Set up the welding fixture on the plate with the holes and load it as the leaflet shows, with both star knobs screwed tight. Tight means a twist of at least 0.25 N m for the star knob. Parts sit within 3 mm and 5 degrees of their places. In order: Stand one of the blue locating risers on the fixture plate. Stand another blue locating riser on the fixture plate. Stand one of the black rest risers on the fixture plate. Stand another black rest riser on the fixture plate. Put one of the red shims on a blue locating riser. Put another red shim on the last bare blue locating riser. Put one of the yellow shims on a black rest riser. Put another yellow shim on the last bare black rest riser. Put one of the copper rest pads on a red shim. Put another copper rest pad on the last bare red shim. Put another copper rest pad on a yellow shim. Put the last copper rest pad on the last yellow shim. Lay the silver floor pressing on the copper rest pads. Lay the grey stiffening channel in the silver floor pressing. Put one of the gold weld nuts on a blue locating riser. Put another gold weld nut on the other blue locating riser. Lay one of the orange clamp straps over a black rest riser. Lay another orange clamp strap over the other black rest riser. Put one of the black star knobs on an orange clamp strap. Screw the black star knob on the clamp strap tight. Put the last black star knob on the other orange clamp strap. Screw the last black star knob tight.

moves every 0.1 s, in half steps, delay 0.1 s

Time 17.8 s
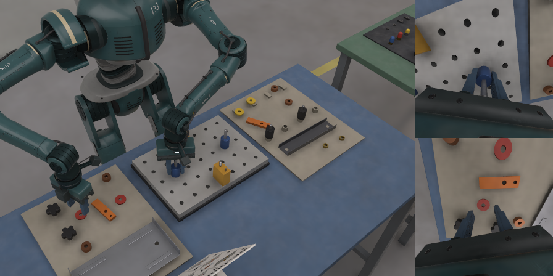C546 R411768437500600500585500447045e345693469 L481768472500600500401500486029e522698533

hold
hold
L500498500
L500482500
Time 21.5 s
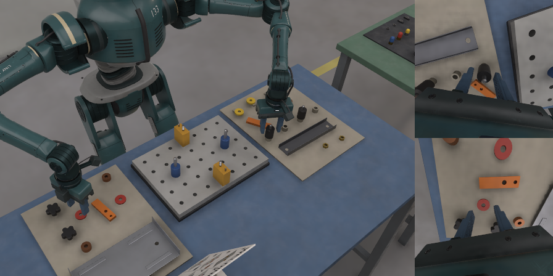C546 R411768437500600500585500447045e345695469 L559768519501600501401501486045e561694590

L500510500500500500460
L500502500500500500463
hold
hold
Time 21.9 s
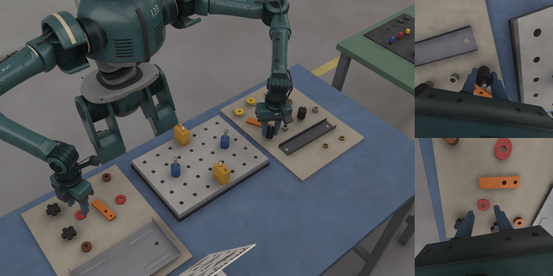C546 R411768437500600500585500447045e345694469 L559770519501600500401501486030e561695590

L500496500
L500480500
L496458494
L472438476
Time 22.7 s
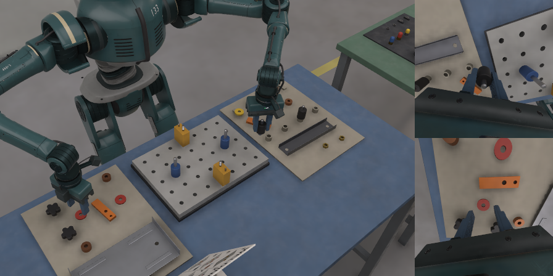C546 R411768437500600500585500447045e345694469 L547756509501600500401501486029e560690583

L409476429e469492416
L409478429e465492420
L407484429e457494418
L407486429
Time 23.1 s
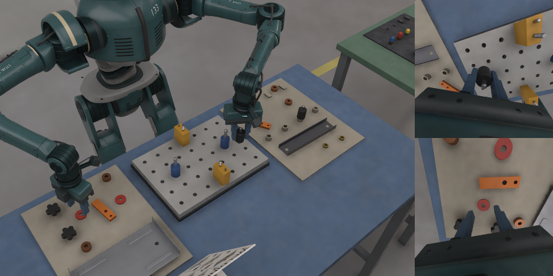C546 R411768437500600500585500447045e345695469 L528751494500600500401500486029e554688566

L409498431
L421524439498500502500
L438552453
L466558476
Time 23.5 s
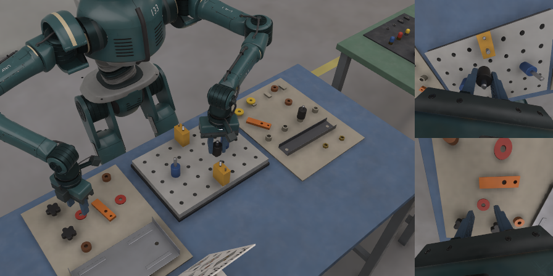C546 R410768437500600500585500447045e345695469 L511754480500600500401500486029e543689549

L488546490
L500524498
L502508502
hold
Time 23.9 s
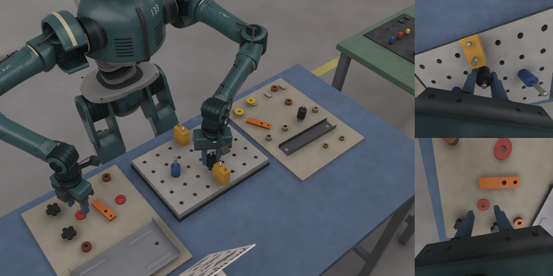C546 R411768437500600500585500447045e345695469 L508762478500600500401500486029e539695545

hold
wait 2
L500506500e498496498
L500514500
L500522500
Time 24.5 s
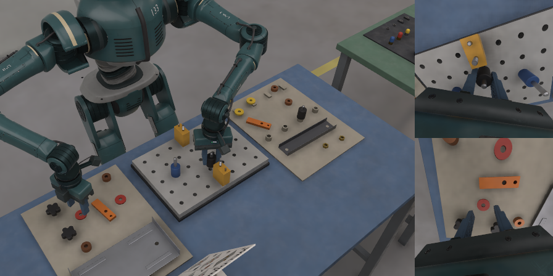C546 R411768437500600500585500447045e345695469 L508762478500600500401500486029e539695545

L500524502
L500520500
L500516500
hold
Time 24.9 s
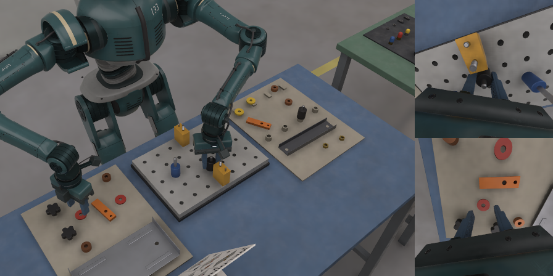C546 R411768437500600500585500447045e345694469 L508767478500600500401500486029e538697545

hold
hold
L500502500500500500515
hold
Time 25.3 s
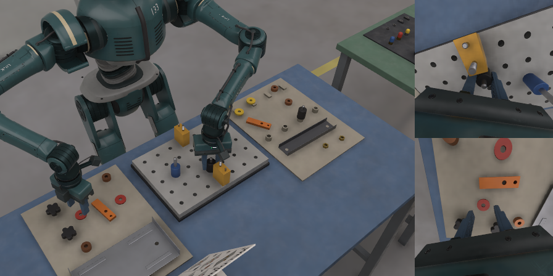C546 R411768437500600500585500447045e345694469 L508768478500600499401500486029e538698545

hold
hold
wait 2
L500490500
L500470500
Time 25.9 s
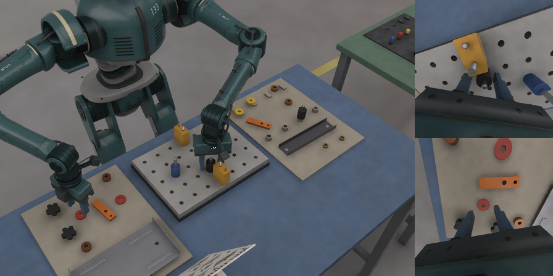C546 R411768437500600500585500447045e345694469 L508768478500600499401500486044e538698545

L510444506
L528422518
Re500502500 L552422537e542452544
L571438555e551458563
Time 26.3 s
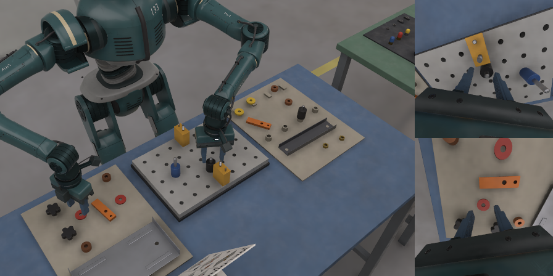C546 R410768437500600500585500447045e345694469 L511758480500600499401500486044e541693547

L585460565
L591472569
L591482571
L593490571e539492586
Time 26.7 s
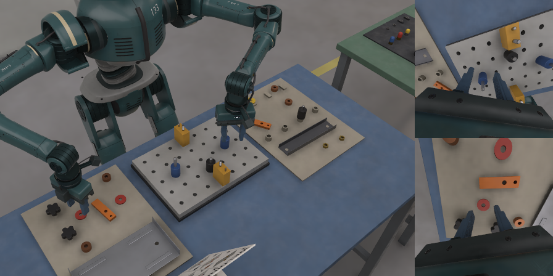C546 R411768437500600500585500447045e345695469 L527748493500600499401500486044e552687563

L593496571502500498505e531492582
L593502573e525496580
L593508573502500500497
L593510571
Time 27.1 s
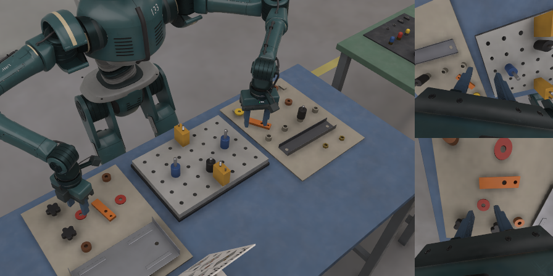C546 R411768437500600500585500447045e345695469 L543747506500600500401500486049e559686581

L593510571
L593510571
L593510573e503504564
L593512573500500498500e499500562
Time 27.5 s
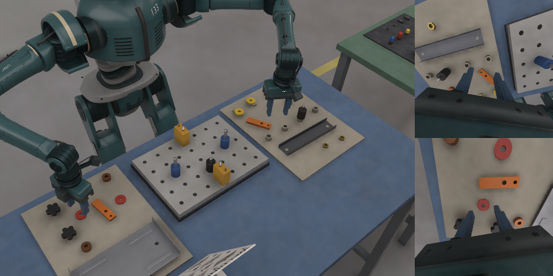C546 R411768437500600500585500447045e345695469 L565749523499600500401499486045e561688597

L593514571
L589518569
L573520557
L548524536
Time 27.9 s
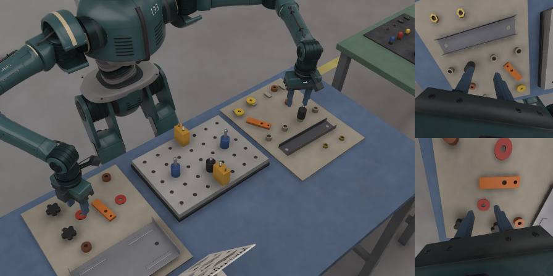C546 R411768437500600500585500447045e345695469 L584752538499600500401499487045e561689608

L524520518
L508510506
hold
hold
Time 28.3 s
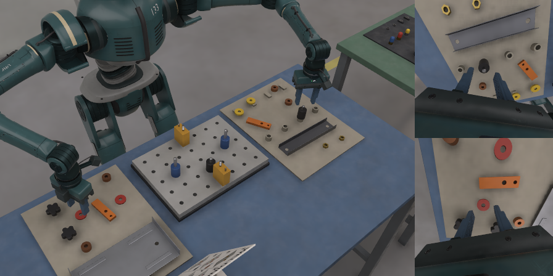C546 R411768437500600500585500447045e345695469 L590756543500600500401500487045e561690611

L500514500
L500532500
L498554500
L498564500
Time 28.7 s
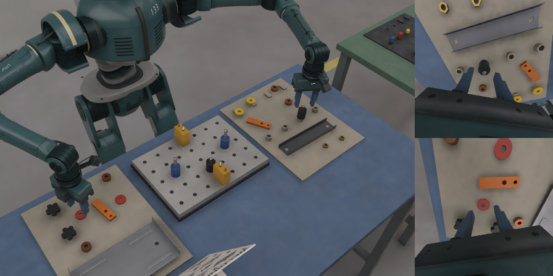C546 R411768437500600500585500447045e345695469 L590760543500600500401500486045e561691610

L498556500e502512486
L500538500500500500460
L500518500500500500460
L500508500500500500460
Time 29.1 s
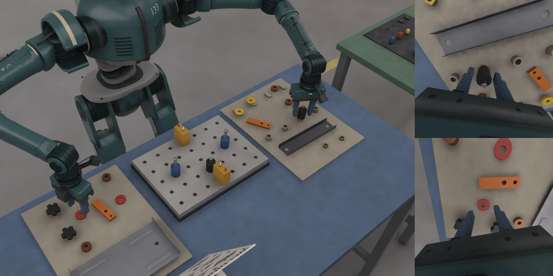C546 R411768437500600500585500447045e345694469 L590770543500600500401500486039e561694608

L500502500500500500465
hold
hold
L500498500
L500480500
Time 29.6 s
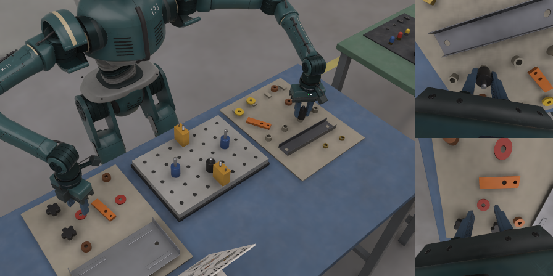C546 R411768437500600500585500447045e345694469 L590770543500600500401500486029e561694608

L494460498
L470440484
L440432471
L418440461
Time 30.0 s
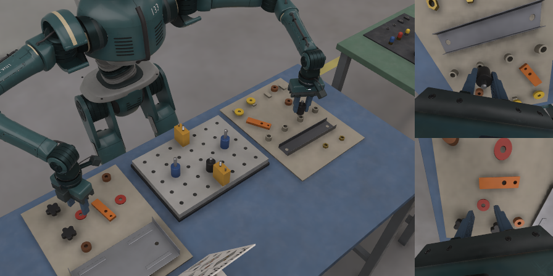C546 R411768437500600500585500447045e345694469 L588764542500600500401500486029e561692609

L406456457
Re500502500 L398466455e502484472
L396468453e502482464
L398468453e502486458
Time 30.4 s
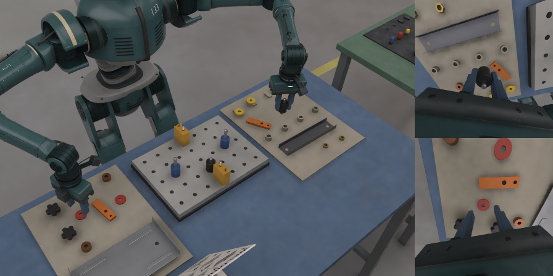C546 R411768437500600500585500447045e345695469 L567753532500600500401500486029e561689607

L398470453e500490452
L398472455e499488444
L396472455e495484436
L396468453
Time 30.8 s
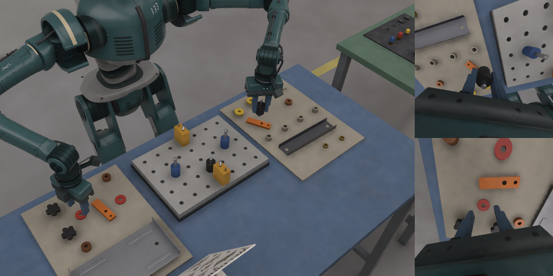C546 R411768437500600500585500447045e345694469 L546747522500600500401500486029e561687596

L398472455
L398468453
L398476455
L398496455e471490416
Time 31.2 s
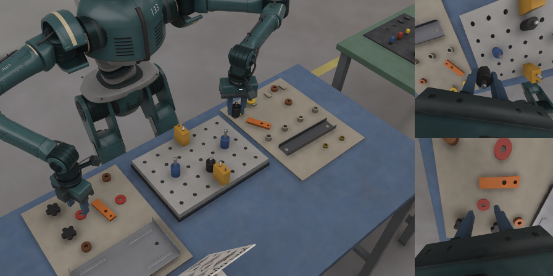C546 R411768437500600500585500447045e345695469 L525741513500600500401500486029e559683581

L402522457e467500418
L406544457e463514420
L412556461
L420566465
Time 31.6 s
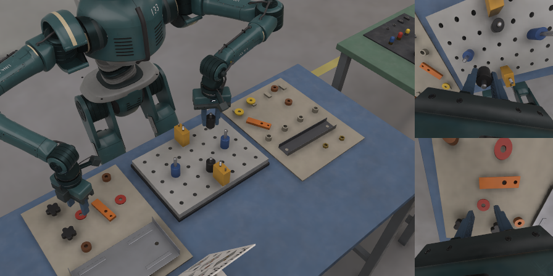C546 R411768437500600500585500447045e345695469 L505747503501600500401501486029e552684563

L432570469
L456560482500500502500
L478544492
L496522498
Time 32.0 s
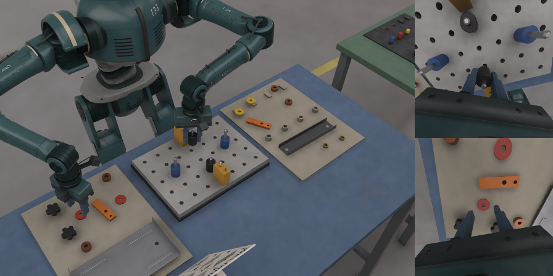C546 R410768437500600500585500447045e345695469 L494759498501600501401501486029e544691551

hold
hold
hold
R500518502 L500506500
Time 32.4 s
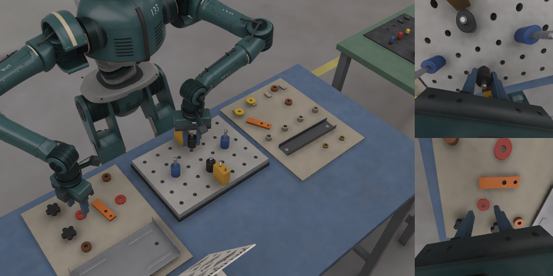C546 R411768437500600500585500447045e345695469 L493762498500600500401500486029e544693550

R500538502 L498516500
R498546502 L498522500
R498538500500500500460 L500522502
R500522500500500500460 L500520500
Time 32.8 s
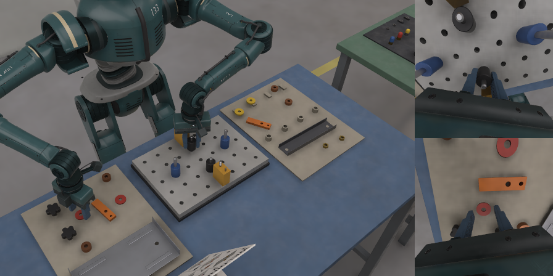C546 R410775437500600500585500447045e346696468 L493765498500600501401500486029e543695550

R500510500500500500460 L500518500
R500502500500500500466 L500510500
hold
hold
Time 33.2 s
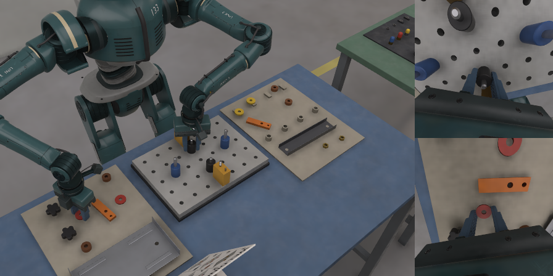C546 R411777437500600500585500447033e347697468 L493769498500600500401500486029e543697550

hold
hold
L500502500500500500515
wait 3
R500492500 L500490500
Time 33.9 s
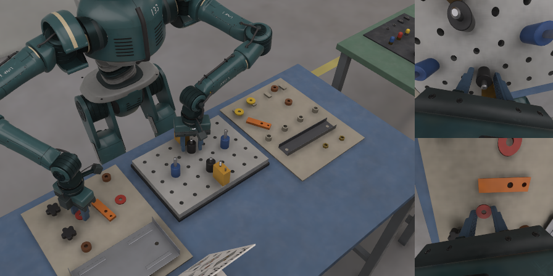C546 R411777437500600500585500447033e347697468 L493769498500600500401500486044e543697550

R504476502 L500474500e502476500
R522456510500504500500 L502448502e506464504
R550442525500510500500 L506420504
R576442537500516500500 L516406516
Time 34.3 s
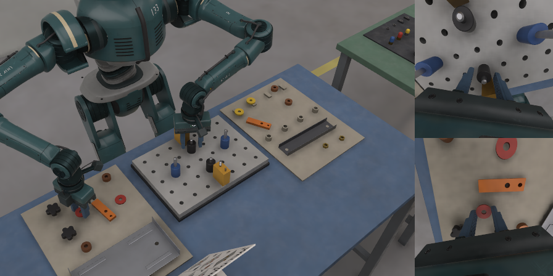C546 R411773438500600500584500446033e347696468 L493765498500600500401500486044e544693550

R588452545500524500500e554498465 L532410534
R594460547500530500500e564496461 L547440554
R594462547500532500500 L561480569
R596464549502532498500 L569512577
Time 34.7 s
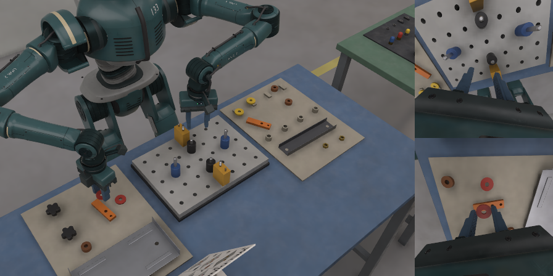C546 R429762447500600500574500433033e357695462 L499746505500600500401500486044e549684559

R596464549502532498500 L571526579
R594466547500534500500 L569528579500500498500e537508602
R594464547500534500500 L569528579e529506604
R594466547500532500500 L569526579e521510608
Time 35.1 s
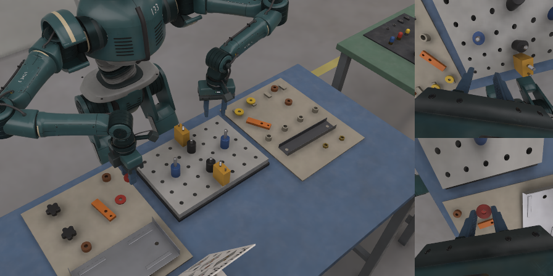C546 R448754457500600500557500418033e374696455 L513750521500600500401500486044e559686579

R596466547500532498500 L571526579e513514612
R594472547500528498500 L571528579e505514614
R592478547500522498500 L569526579e495512610
R574494539500514500500 L567530579e489510606
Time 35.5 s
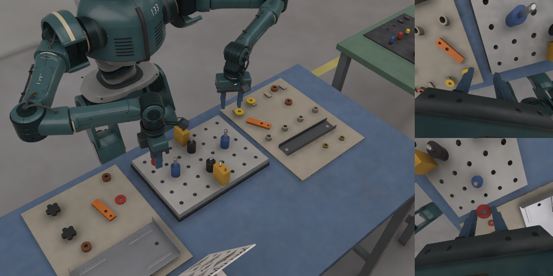C546 R468747467500600500537500407033e394695452 L527755537500600500401500486044e562689603

R546512522500508500500 L563534573
R520518508 L551534559
R504514502 L532530536
L516522518
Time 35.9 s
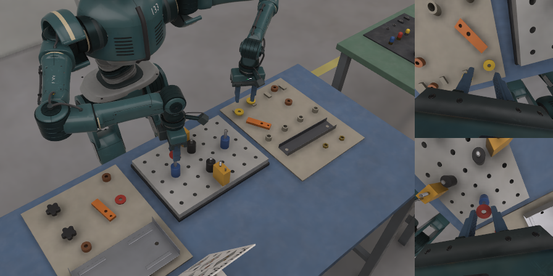C546 R479748472500600500530500405033e406695453 L539762552499600500401499486044e558691623

hold
hold
hold
R500512498
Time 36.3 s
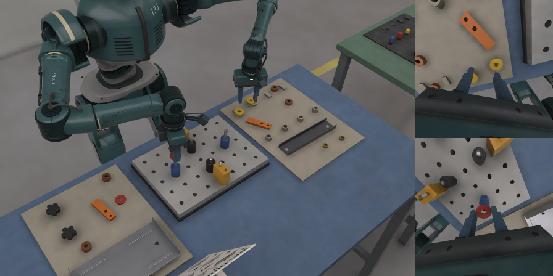C546 R479749472500600500531500405033e406695453 L541765555500600500401499486044e557692625

R500528498
R500540498
R500540500
R500538500
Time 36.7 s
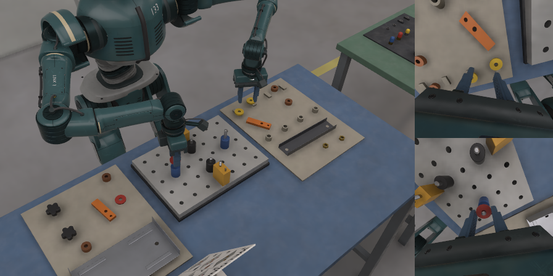C546 R479754472500600500530500405033e406698453 L541765555500600500401500486044e557692625

R500532500
R500520500
hold
hold
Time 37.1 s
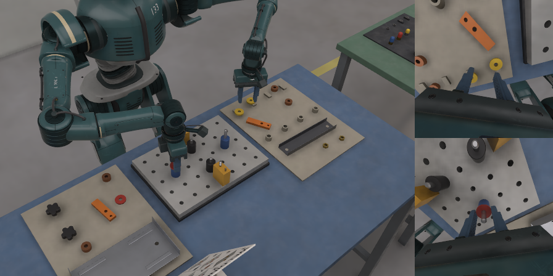C546 R479760472500600500531500405033e406701454 L541765555500600500401500486044e557692625

R500500500500500500515
R500500500500500500511
hold
hold
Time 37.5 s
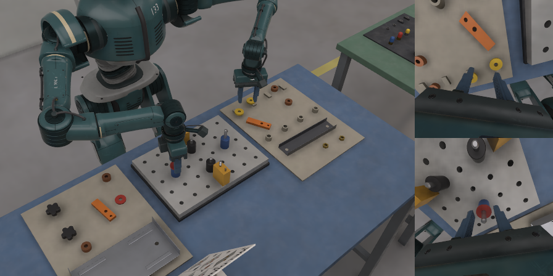C546 R479760472500600500531500405043e406701454 L541765555500600500401500486044e557692625

R500496500
R498480498
R490466494
R462470480500504500500
R428486465500508500504
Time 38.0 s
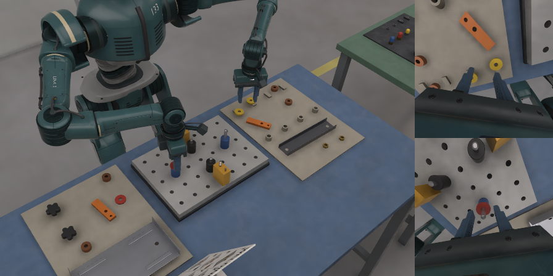C546 R478756471500600500531500405044e405699453 L541765555500600500401500486044e557692625

R408508455500512500500
R402524453500514502497
R402534453502514502500e398502511
R402536453502512502500e400500517
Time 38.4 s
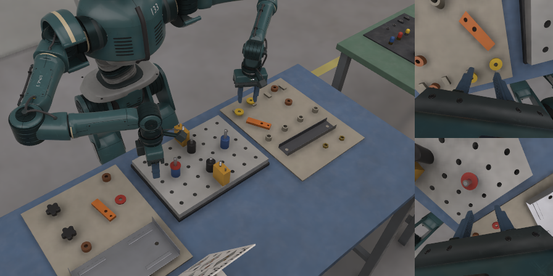C546 R464756464501600500525499403048e387699453 L541765555500600500401500486044e557692625

R406540453500512500500e412498521
R416542457498510500500
R440538471
R464530484500502502500
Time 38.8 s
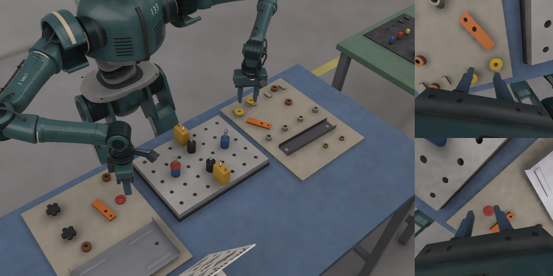C546 R442765453500600500515500401045e368699457 L541765555500600500401500486044e557692625

R486518492
hold
hold
hold
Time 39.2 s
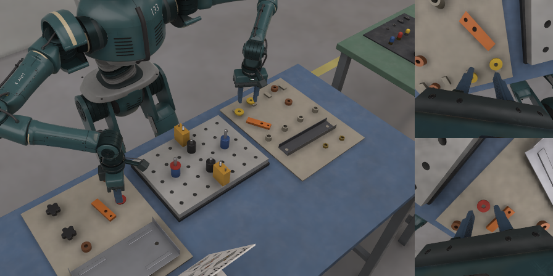C546 R438769451500600500514500401045e365699458 L541765555500600500401500486044e557692625

R500516502
R500532502
R500538500
R502532500500500498460
R500520500500500500460
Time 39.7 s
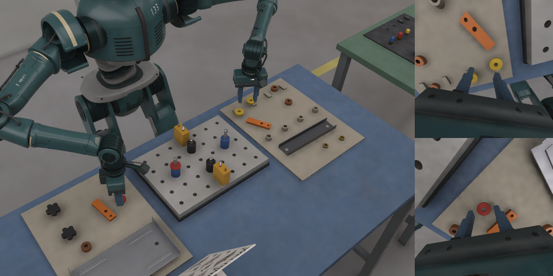C546 R438774451500600500514500401045e366701458 L541765555500600500401500486044e557692625

R498508500500500500460
R500502500500500500467
hold
hold
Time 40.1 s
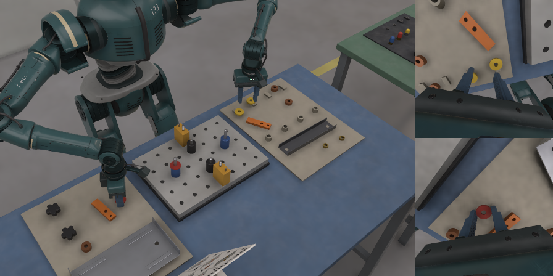C546 R438777451500600500514500401033e366702458 L541765555500600500401500486044e557692625

R500498502
R502484502
R508464504
R528442516
R550430531
